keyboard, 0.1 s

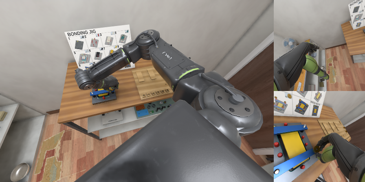R -154 509 355, 1 100 0, 63 -1 78, 14, tips 15 33 123, 23 66 125, 6 57 122, -10 43 56, -22 41 51. L -524 103 15, 0 100 0, 60 0 -80, 96, tips 15 12 123, 21 -106 124, 4 -106 125, -13 -107 122, -28 -104 102. Base. Head -37 56. Camera 580, 0 83 56, 100 0 0

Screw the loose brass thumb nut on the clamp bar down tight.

R> x14
